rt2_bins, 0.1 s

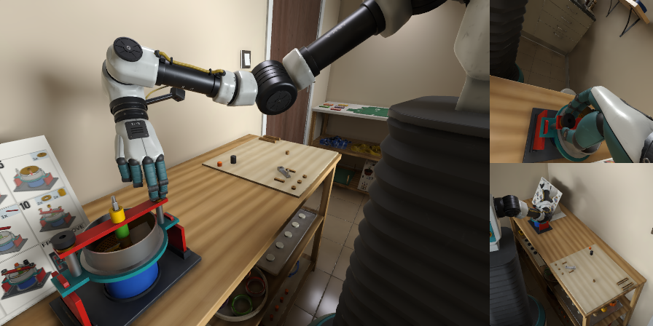R 466 -415 182, 0 0 -100, 18 98 0, 22, tips 14 28 124, 23 66 125, 6 65 125, -10 41 64, -21 39 57. Base. Camera 593 5 425, -59 -69 -41, -76 65 2

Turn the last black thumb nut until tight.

0 128 128 128 128 128 98 236 128 128 128 128 127 127 128 127 128 128 128 127 127 128 128 128 128 128
